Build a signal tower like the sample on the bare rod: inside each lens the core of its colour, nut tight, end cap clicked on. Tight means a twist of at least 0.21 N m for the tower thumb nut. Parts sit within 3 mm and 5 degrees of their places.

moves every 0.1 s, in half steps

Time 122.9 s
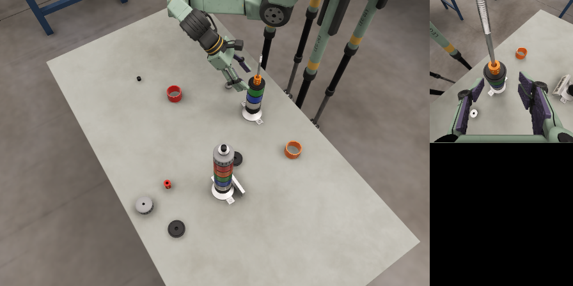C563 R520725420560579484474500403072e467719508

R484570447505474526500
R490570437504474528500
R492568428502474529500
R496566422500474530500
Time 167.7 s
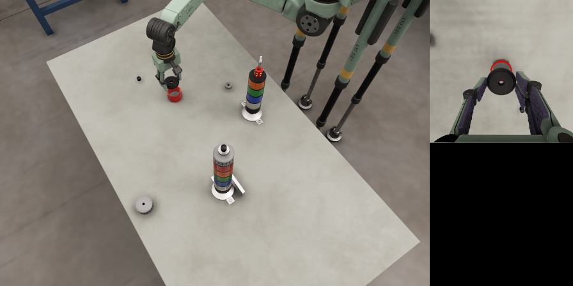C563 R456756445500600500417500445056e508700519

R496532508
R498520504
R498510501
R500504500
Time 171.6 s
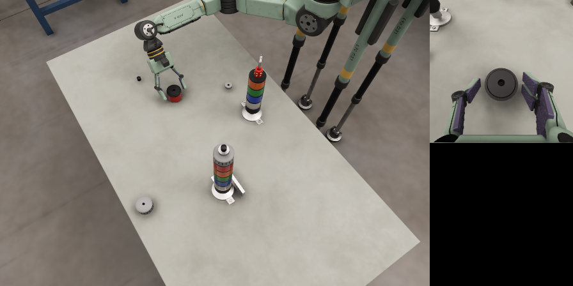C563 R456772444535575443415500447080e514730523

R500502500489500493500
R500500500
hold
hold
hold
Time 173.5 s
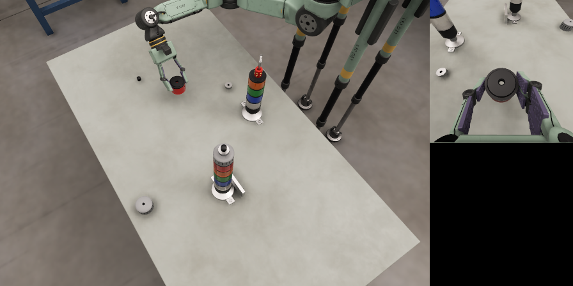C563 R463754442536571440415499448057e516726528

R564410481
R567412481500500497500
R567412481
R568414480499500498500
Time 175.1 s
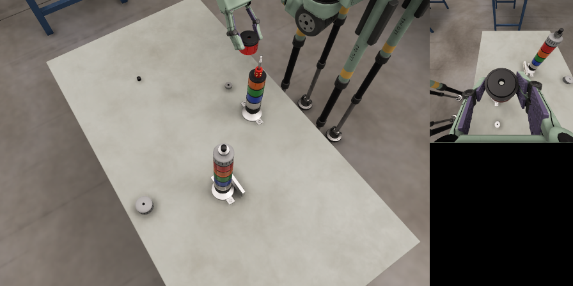C563 R524683425536571440414500449057e522689535

R560532486e511508514
R526550495
R504548499
R498536501
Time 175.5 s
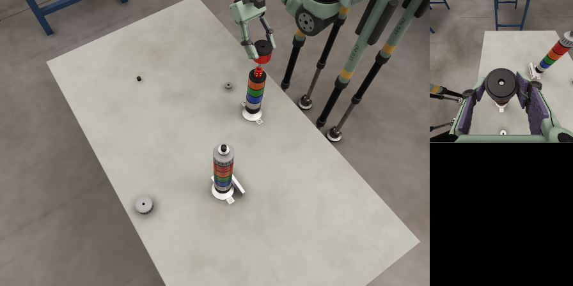C563 R533692423537570439414500449057e523693538

R498524501
R500516500
R499510498
hold
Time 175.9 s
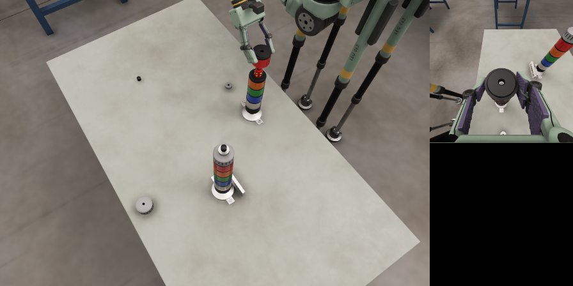C563 R532696423537571439414500449057e523695538

R500502500
hold
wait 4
R500504500
R500508500
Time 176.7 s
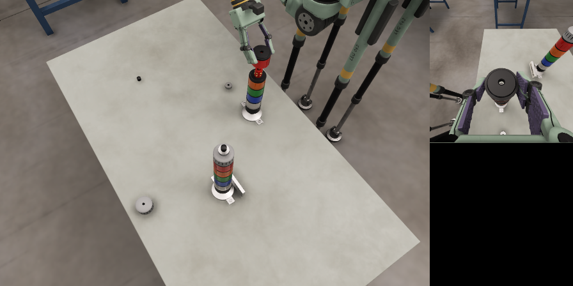C563 R532696422536571439414500449057e523695539

R500508500
R500508500
R500506500
R498504501
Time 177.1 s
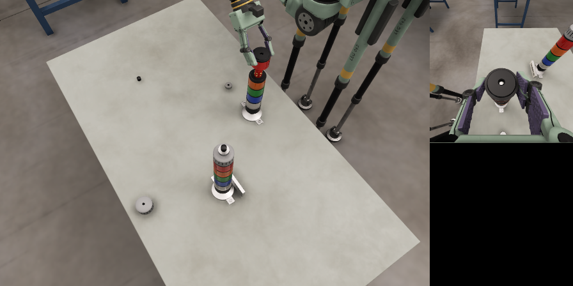C563 R532698422536571439414500449057e524696539

hold
hold
hold
R503518500
R501536502
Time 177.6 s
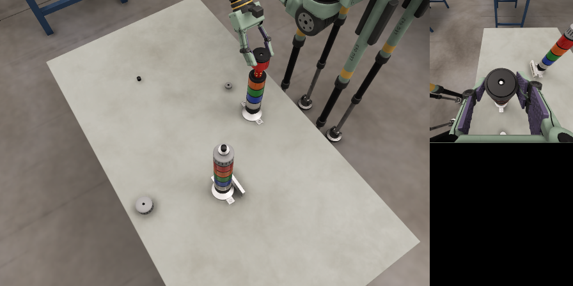C563 R532700423536571439414500449057e524698539

R500544500
R500542500e507520509
R500538500e507518509
R500532503e506514505
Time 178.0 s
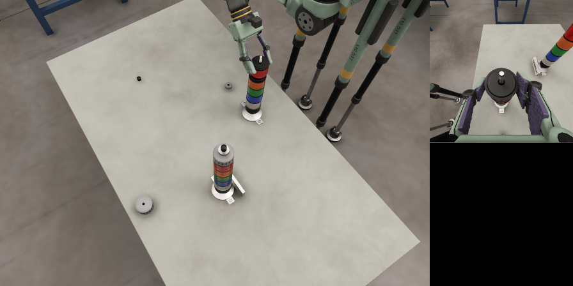C563 R533709423537570439414500449057e525703541

R500524500
R500516500
R500510500
R500508500
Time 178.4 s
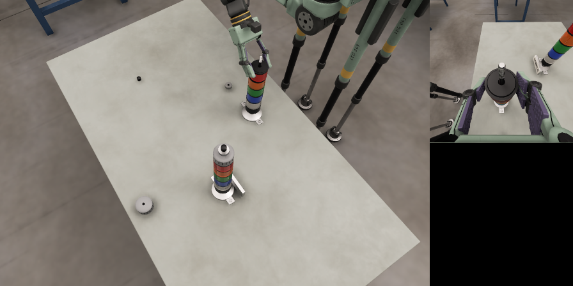C563 R533713423536571439414500449057e526705542

hold
hold
R500500500500500500518
hold
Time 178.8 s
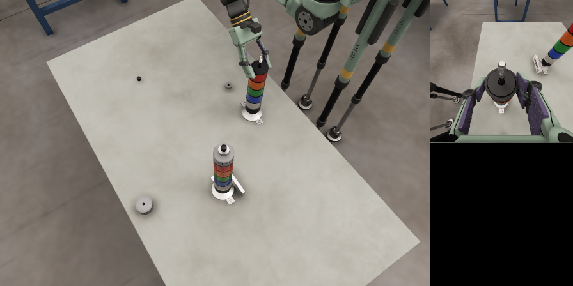C563 R533714423536571439414500449058e526705542

hold
hold
hold
hold
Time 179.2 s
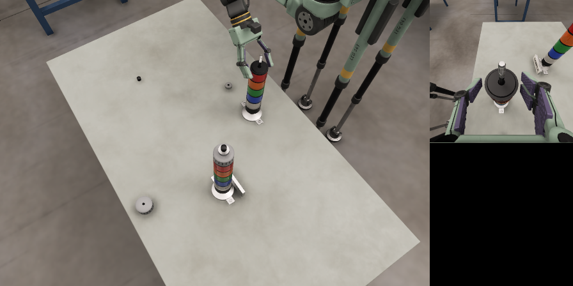C563 R533714423536571439414500449075e526705542

R498498504500500500504
R488486517
R470472530501500502500
R442472540504498502500
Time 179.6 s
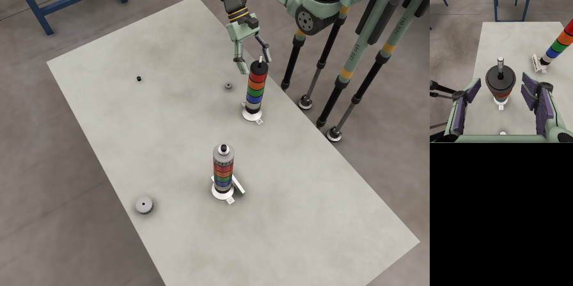C563 R529710426536571439414500449079e527705543

R420486537504498502500
R409512510505502504500
R407536478505506504500e470492470
R418548450504512502500
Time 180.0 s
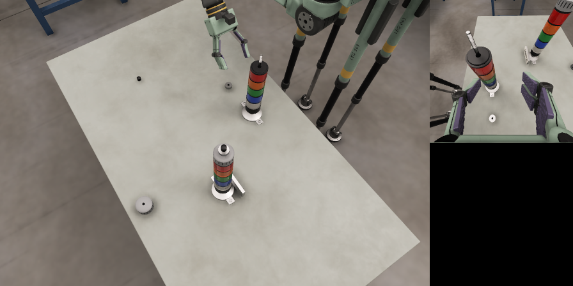C563 R511712429534573441414500450079e524705540

R423548433502518503500
R429548424501522502500
R433550420501524502500
R438550416500526503500
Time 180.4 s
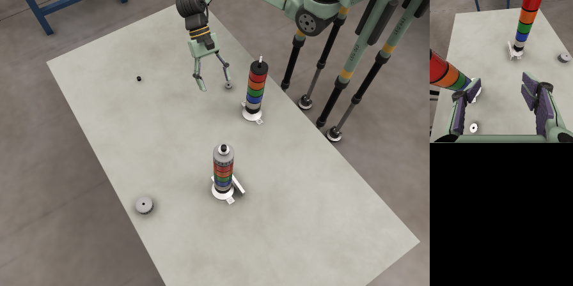C563 R495722414526574438407501462079e515705530

R440548415498526501500
R441548414498526501500
R442546416498524501500
R441546414498526501500
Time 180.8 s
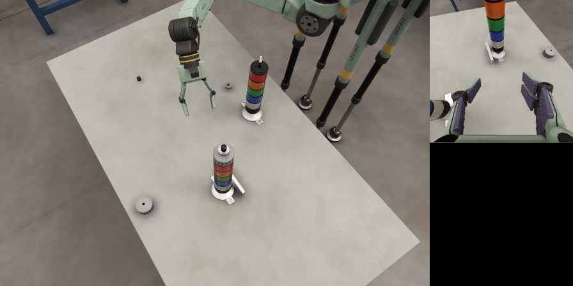C563 R482733396515574434402501479079e507705518

R440546412498526501500
R441544414498526504500
R440544412498528504500
R441542414497528502500
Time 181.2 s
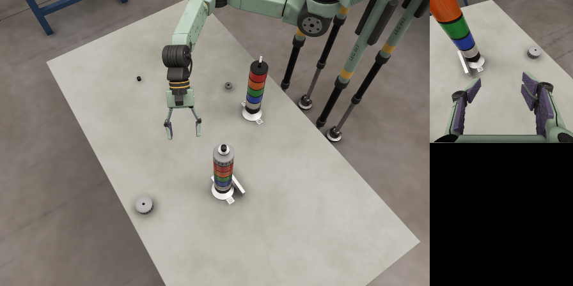C563 R469742378502574433400501498079e500705503

R440542412497526502500
R439540411497526502500
R438538414497528502500
R438536414497528502500
